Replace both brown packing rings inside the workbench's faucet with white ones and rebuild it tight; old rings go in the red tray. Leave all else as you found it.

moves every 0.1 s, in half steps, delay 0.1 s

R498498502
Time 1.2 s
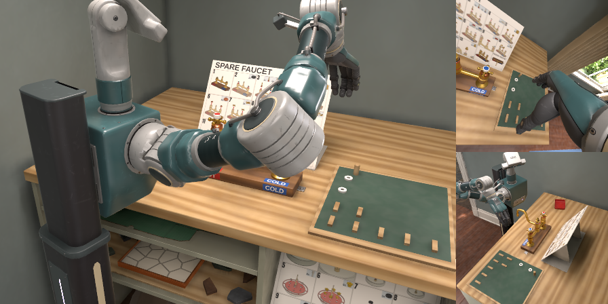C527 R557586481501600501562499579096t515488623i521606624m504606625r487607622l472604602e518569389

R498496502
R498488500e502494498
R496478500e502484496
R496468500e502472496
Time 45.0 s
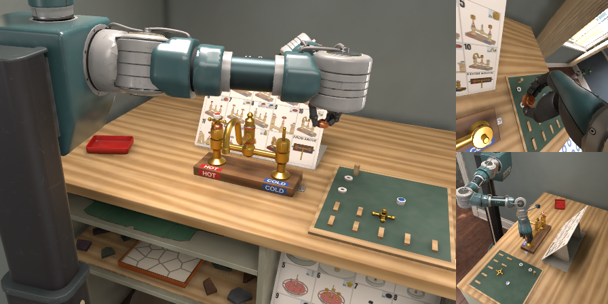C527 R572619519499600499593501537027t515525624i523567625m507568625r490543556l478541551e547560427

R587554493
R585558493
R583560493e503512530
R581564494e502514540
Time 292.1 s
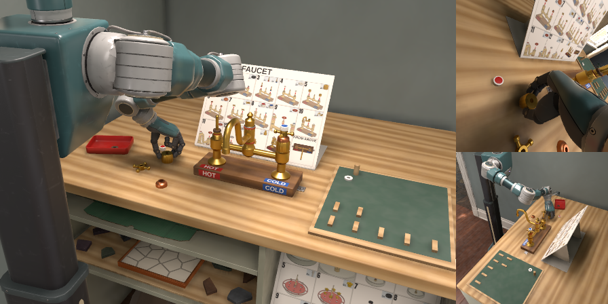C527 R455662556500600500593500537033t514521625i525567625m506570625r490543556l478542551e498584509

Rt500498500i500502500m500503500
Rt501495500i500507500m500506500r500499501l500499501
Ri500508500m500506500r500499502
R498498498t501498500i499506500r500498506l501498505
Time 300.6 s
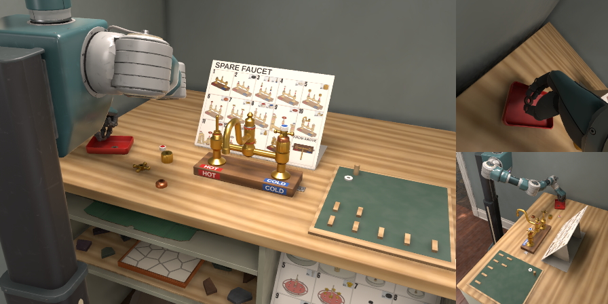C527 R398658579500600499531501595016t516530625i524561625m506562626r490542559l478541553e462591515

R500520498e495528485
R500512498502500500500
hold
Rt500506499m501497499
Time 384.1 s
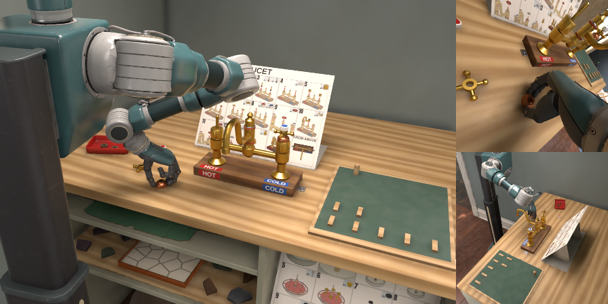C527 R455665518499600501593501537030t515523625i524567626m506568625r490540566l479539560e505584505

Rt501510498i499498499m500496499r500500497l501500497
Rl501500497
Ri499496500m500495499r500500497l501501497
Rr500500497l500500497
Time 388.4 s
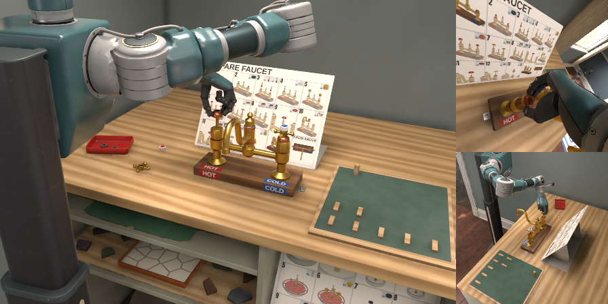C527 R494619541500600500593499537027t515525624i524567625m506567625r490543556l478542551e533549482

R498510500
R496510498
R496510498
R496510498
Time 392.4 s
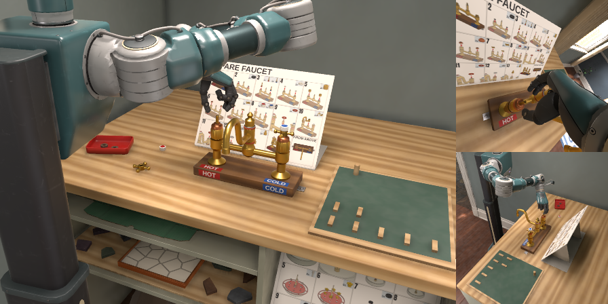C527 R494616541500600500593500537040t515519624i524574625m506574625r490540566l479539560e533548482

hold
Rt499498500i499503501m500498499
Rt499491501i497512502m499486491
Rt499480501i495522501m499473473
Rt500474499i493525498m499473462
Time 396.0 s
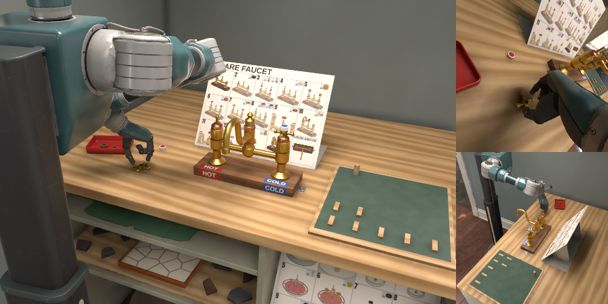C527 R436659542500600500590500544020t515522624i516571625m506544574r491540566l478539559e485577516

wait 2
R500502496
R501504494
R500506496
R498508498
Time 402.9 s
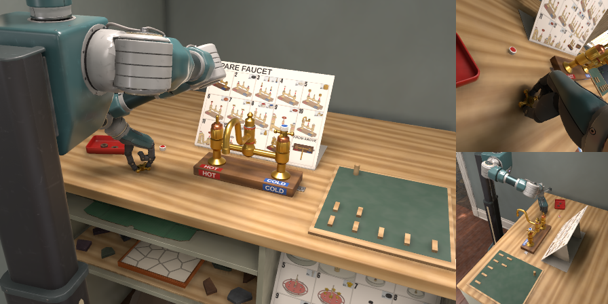C527 R436664541500600500590500544014t515527624i515567625m507544574r490540566l479539560e485580515

Rt500504500i500495500
Rt500504500i500495500
Rt500499500i500497500
Rt501504499i501495499
Rt501509497i502492497m500500497r500500498l500500498
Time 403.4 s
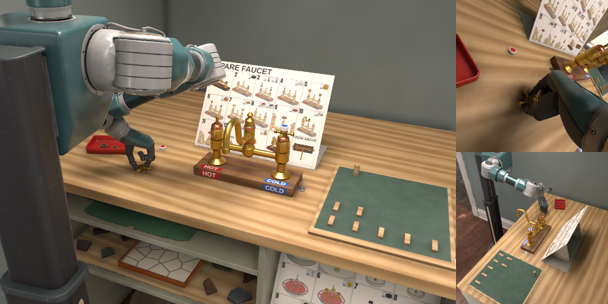C527 R437664541500600500590500544009t515529625i515562626m507544574r490540566l479539560e485580515

R496500498t501512496i502489496r500500497l501500497
Rm500500497
Rt501509498i501492498m500500497r500500497l501501497
Rt500505499i500495499m500500497r500500497
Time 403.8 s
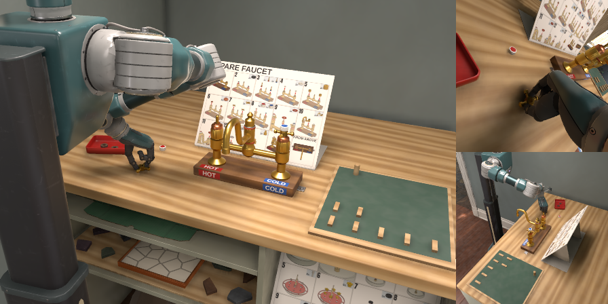C527 R436664541500600500590500544007t515531624i516561625m507544571r490540563l479539557e485580515

Rm500500497l500500498
Rm500500497r500501498l500500498
Rl500501499
hold
hold
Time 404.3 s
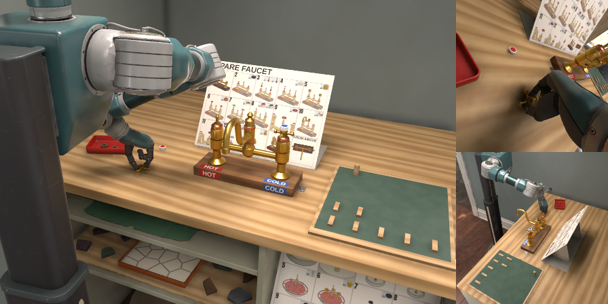C527 R436664541500600500590500544008t515530624i515562626m507544566r490541560l479541554e485580515

R498494498
R498486498
R500476498
R500468500
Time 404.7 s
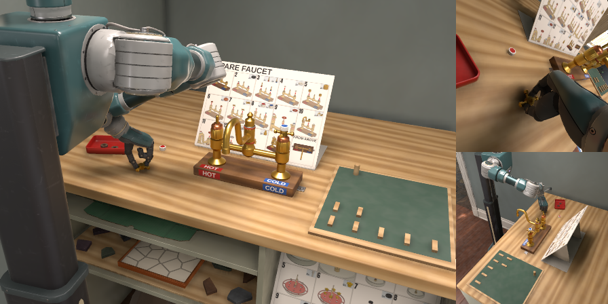C527 R436662541500600500590500545008t515530624i515562626m507544566r490541560l479541554e485579515

R498458500m500500501
R498454498t501507499i501493498m499500500
R512444497t501508498i501492497m500500499r499501499l500500499e524462501
R532430499500502500500t501509498i502491497m500501498r499501498l500500498e539448496
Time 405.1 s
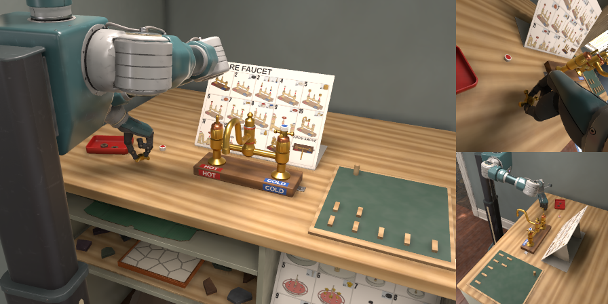C527 R437654541500600500590500545008t515530624i515562626m506544567r490541559l479541554e487575516

R552424499500504500500t501510497i502490497m500501497r500501498
R569424497t501511497i502489497r500501498l500501498
R579428496500504500500r500501498
R583432497m500500499
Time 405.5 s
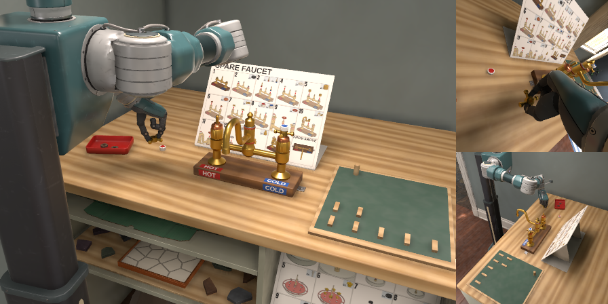C527 R449638541500600501590500543008t515531624i516561625m506545564r490543557l478542551e499564513

R583436499498504498500
R585438499e568448449
R587440499500504498500e569450441
R589442497500504500500e567456433
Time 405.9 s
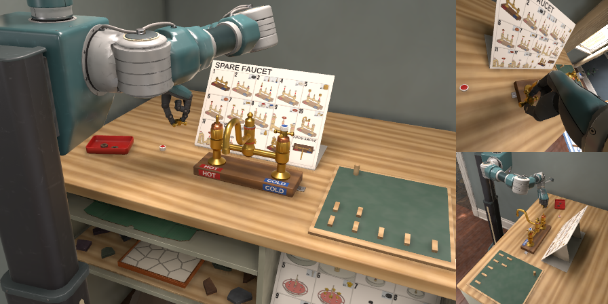C527 R468624541500600500591500541008t515531624i516561625m506545563r490543556l478542551e515554503

R591448497500504500500
R593454498
R579474498500502498500
R559496498
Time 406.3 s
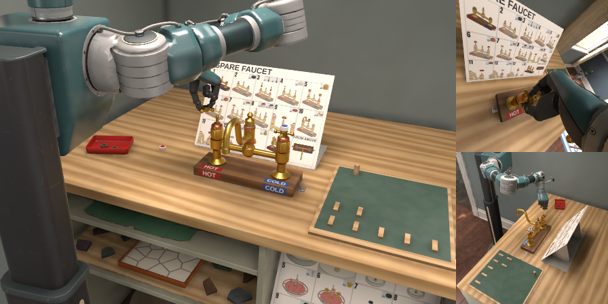C527 R490614541500600501592500538008t515531624i516561625m506545563r490543556l478542551e531546484

R532512499
R510518499500502500500
R498514498
hold
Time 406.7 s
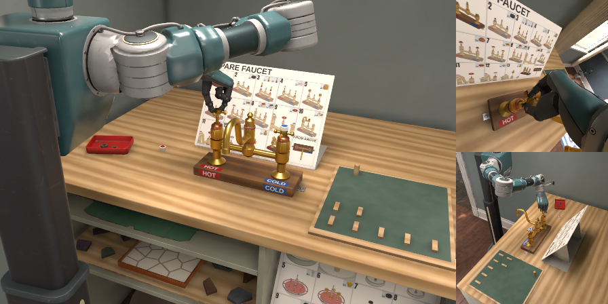C527 R494617541500600500593500537007t515531624i516561625m506545563r490543556l478542551e533548482

hold
hold
R498498500
R500500500
R500502500
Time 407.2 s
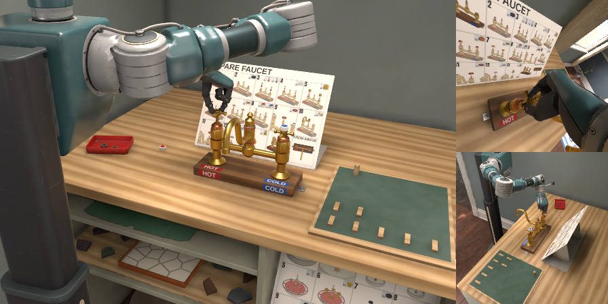C527 R495617541500600500593500537007t515531624i516561625m506545563r490543556l478542551e533548482

R498502500
R496502500
R496504498
R498504498
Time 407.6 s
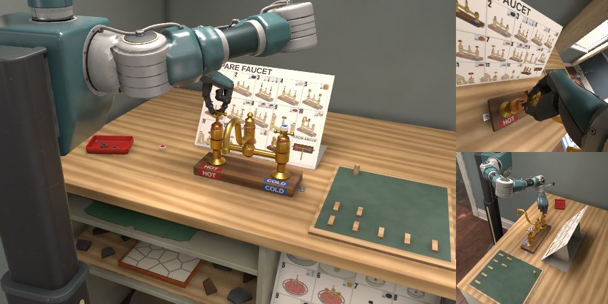C527 R495618541500600500593500537007t515531624i516561625m506545563r490543556l478542551e533549482

R498504498
R498506498
R498498498
hold
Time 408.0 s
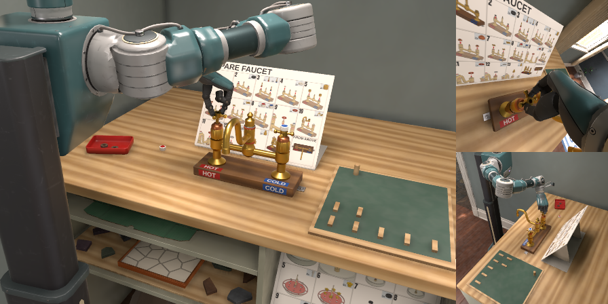C527 R495619541500600500593500537007t515531624i516561625m506545563r490543556l478542551e533549482

hold
hold
Rt502511497i501490497
hold
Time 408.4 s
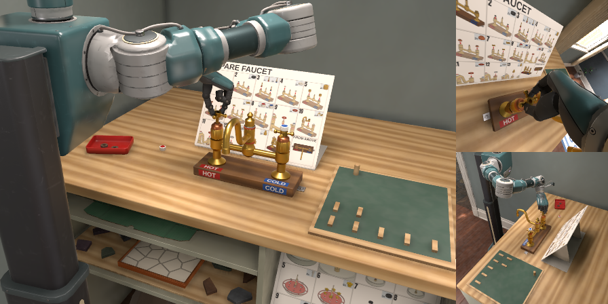C527 R495618541500600500593500537007t516531624i516561625m506545563r490543556l478542551e533549482

hold
hold
hold
R498496500
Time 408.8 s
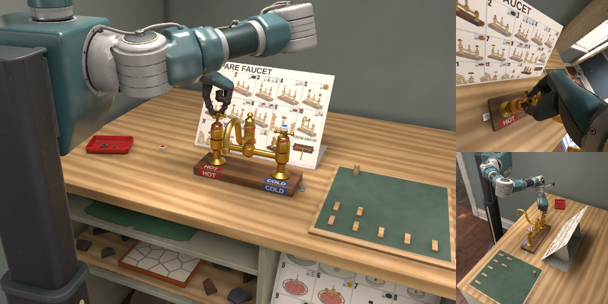C527 R495618541500600500593500537007t516530624i516560625m506545563r490543556l478542551e533549482

R500496500
R500500498
R498502498
R496504498
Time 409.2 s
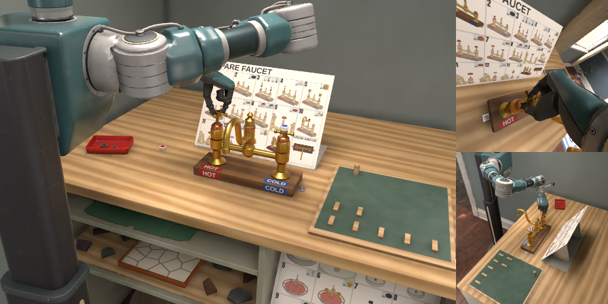C527 R495618541500600500593500537007t516531624i516561625m506545563r490543556l478542551e534549482

R496498498
hold
hold
hold
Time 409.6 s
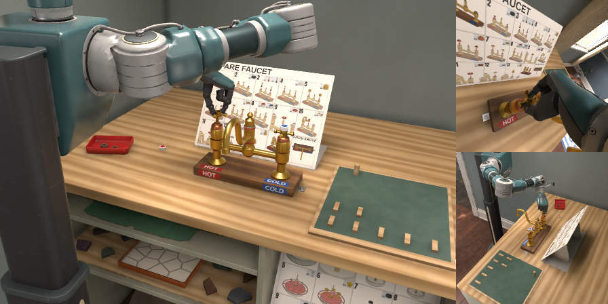C527 R495618541500600500593500537007t516531624i516561625m506545563r490543556l478542551e534549482

hold
Rt500511497
hold
hold
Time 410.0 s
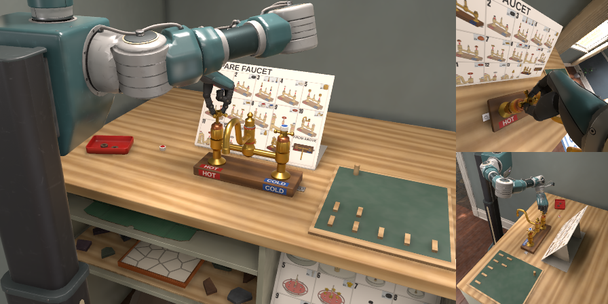C527 R495618541500600500593500537007t516531624i516561625m506545563r490543556l478542551e534549482

R496498500
R494498501
R492500501
R494502499
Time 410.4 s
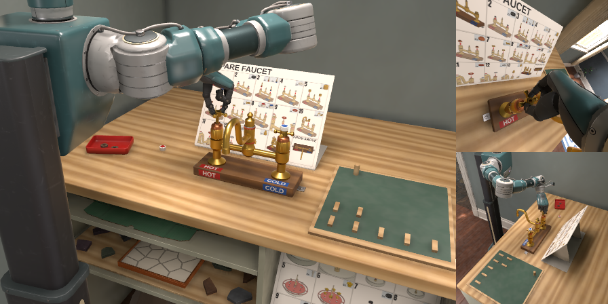C527 R495618541500600500593500537007t516531624i516561625m506545563r490543556l478542551e533549482

R496502500
R498504498
R498504498
R498504498
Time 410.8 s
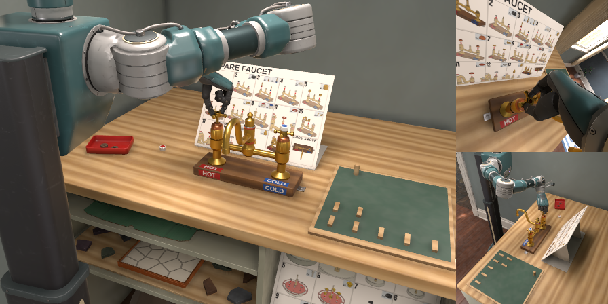C527 R495619541500600500593500537007t516531624i516561625m506545563r490543556l478542551e533550482

R496502500
hold
hold
hold
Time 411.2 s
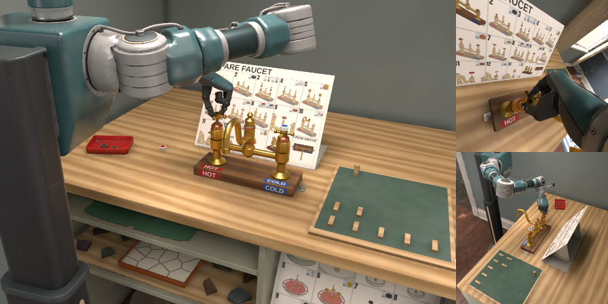C527 R494620542500600500593500537007t515531624i516561625m506545563r490543556l478542551e533550483

R498500498
R498504498
R498506498
R496506500
R496508500
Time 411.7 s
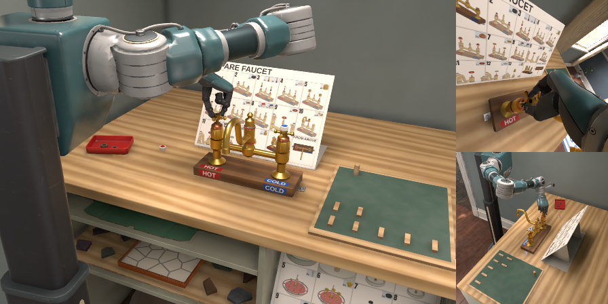C527 R495621541500600500593500537007t516531624i516561625m506545563r490543556l478542551e533551483

R498508498
R498508498
R498506498
R498506498
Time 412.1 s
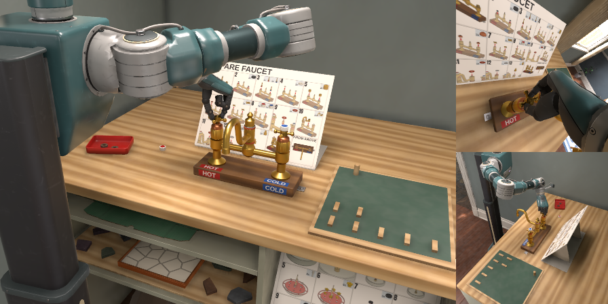C527 R494623541500600500593500537007t516531624i516561625m506545563r490543556l478542551e533552483

R498506498
R498506498
hold
R498498498
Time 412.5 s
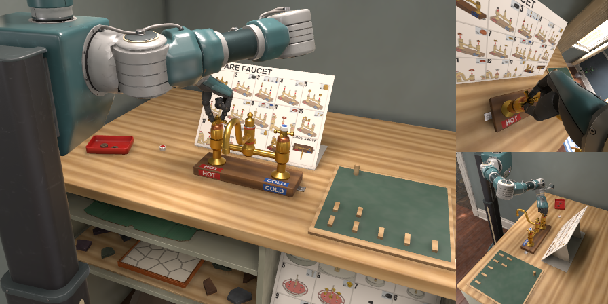C527 R495624541500600500593500537007t516531624i516561625m506545563r490543556l478542551e533552483

hold
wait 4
Rt500510497
R496500500t500505499i501495499
Rt500499500i500501500
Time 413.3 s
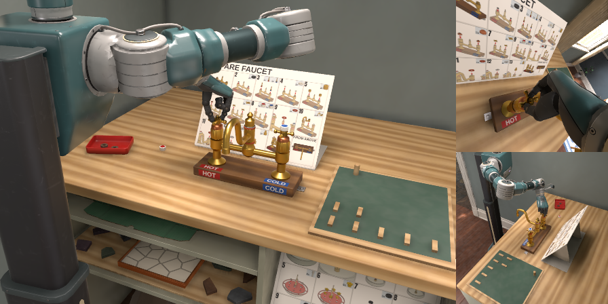C527 R495624541500600500593500537007t516531624i516561625m506545563r490543556l478542551e533552483

hold
Rt500499500i499502500
Rt500498500i499502500
Rt500497500i500503500
Rt500494500i500506500m500501503r500498504l500500502
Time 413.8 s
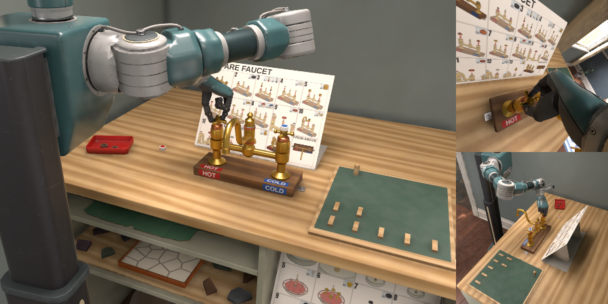C527 R494624541500600500593500537011t515528624i515564626m507545563r490543556l478542551e533552483

R498498498t500497500i500505500m500500505r500499504l501498505
Rm500499504r500497504l500499503
Rm500498507r500499505l501498505
R496488500r500499505
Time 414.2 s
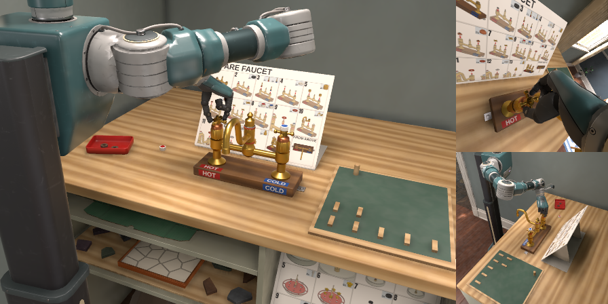C527 R495624541500600500593500537017t515524624i515569626m507544568r490540561l478540555e533552483

R496474500m500500505r500501503l501499504
R498464498r500500502l500500502
R498462498m500500502
R498470498r500500501
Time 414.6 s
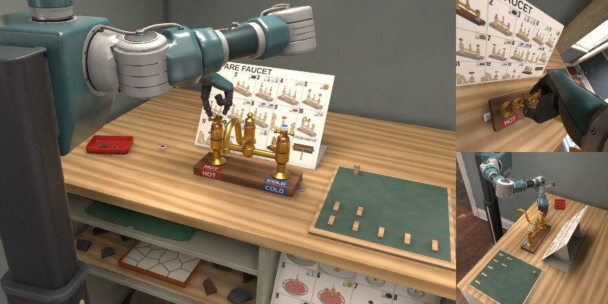C527 R495617541500600500593500537017t515524624i515569626m507544573r490540565l479539559e533550482

hold
hold
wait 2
R496498498
Rt500496501i500506501m499500505
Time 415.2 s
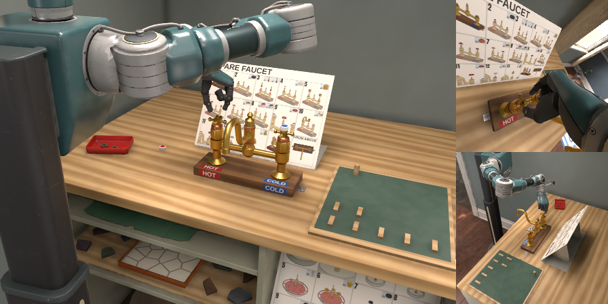C527 R495616541500600500593500537017t515524624i515569626m507543574r490540566l478539559e534549482

Rt499484502i502518502m498507525
Rt500472500i505528500m498531544
Rt500469498i505528497m498551542
Ri506519497m499551524
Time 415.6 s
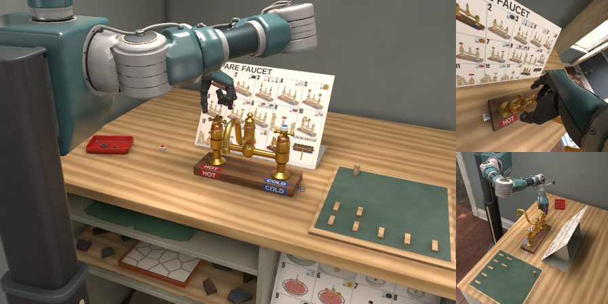C527 R495616541500600500593500537070t515499625i519597626m503571619r490540566l478539559e534549482

Rt500489498i504509498m503532506
Rm503517500
Ri501500500
hold
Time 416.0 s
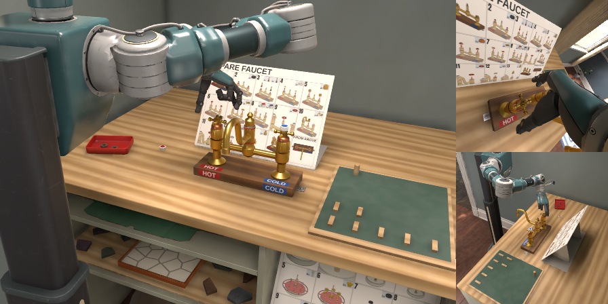C527 R495616541500600500593500537096t515488623i523606624m506606625r490540566l478539559e534549482

Rm500501500
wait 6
R478504514t500508501i500493501m500496500
R459510528t500513501i500488501m500490500
R437522544t500515501i500486501m500487500e453506563
